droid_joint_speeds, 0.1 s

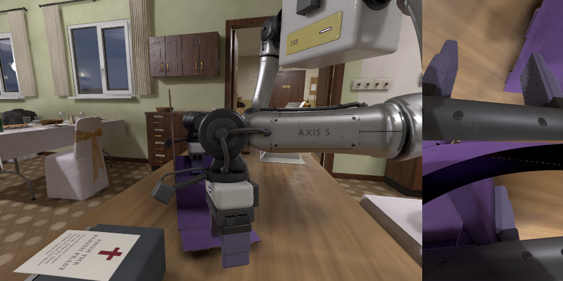R joints 6 4 -18 93 6 -97 28, 422 -148 26, 1 0 -100, -17 -99 0, 9. L joints 23 28 -39 85 29 -90 21, 490 266 44, 2 12 -99, -16 -98 -13, 70. Torso joints 459. Base. Camera 614 524 262, -34 -92 -18, -94 35 0

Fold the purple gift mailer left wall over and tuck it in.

[0.00, 0.01, 0.00, 0.01, 0.00, 0.00, 0.00, 0.92, -0.06, 0.02, 0.08, -0.28, 0.14, 0.34, -0.24, 0.26, 0.000, 0.000, 0.000, 0.00]
